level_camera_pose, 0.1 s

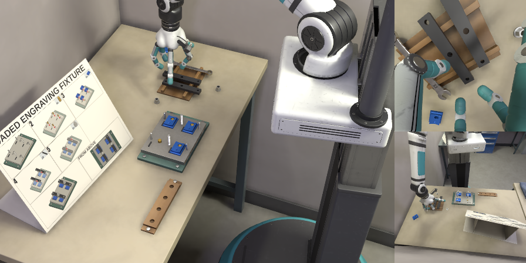R -77 1291 1657, 0 100 -1, -95 1 31, 58, tips 0 -37 146, 113 -36 130, 21 30 146, -21 30 146, -109 -35 133. Base. Camera 1364, 1 70 72, 100 -1 0
R481823664500600499405501531058t500500500i500500500m500500500r500500500l500500500 B500500500

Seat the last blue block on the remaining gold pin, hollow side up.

R477824679500600499427500568057t500501500l496499496
